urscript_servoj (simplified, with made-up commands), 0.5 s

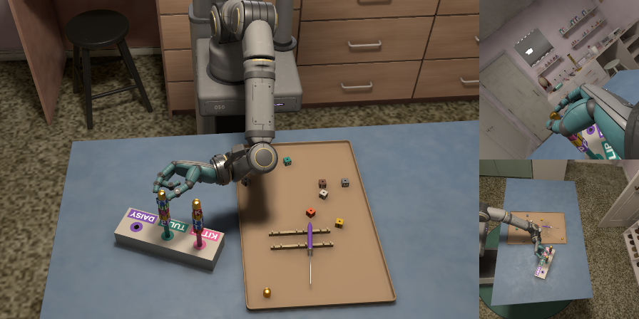R joints -11 52 -12 77 91 -74 39, 632 -172 1017, 79 -61 -3, -61 -79 0, 10, tips 13 23 105, 13 56 105, 6 37 62. Torso joints 515. Base. Camera 1371 -81 1852, -70 5 -71, 8 100 0
servoj([-0.1962, 0.9139, -0.2114, 1.3449, 1.5934, -1.2977, 0.6730])
rq_move(223)
set_thumb([0.013, 0.023, 0.105])
set_index([0.013, 0.056, 0.105])
set_middle([0.006, 0.037, 0.062])
set_torso([0.515])
set_base([0.000, 0.000, 0.0000])

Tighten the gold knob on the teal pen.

servoj([-0.2060, 0.7567, -0.2767, 1.6632, 1.2750, -1.0693, 0.9369])
rq_move(218)
set_thumb([0.013, 0.022, 0.105])
set_index([0.013, 0.057, 0.105])
set_base([0.000, 0.000, 0.0001])
